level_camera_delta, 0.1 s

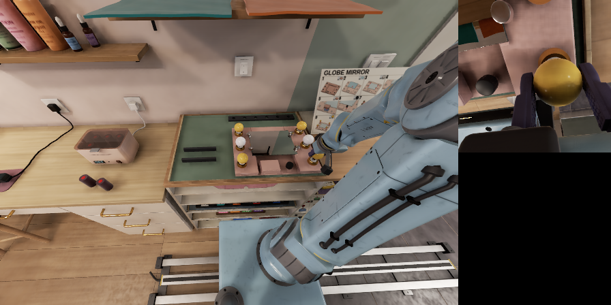R 332 483 375, -2 96 29, 100 0 4, 42. Base. Camera 575, 0 79 62, 100 0 0

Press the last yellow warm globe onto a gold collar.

R500506500500500500490
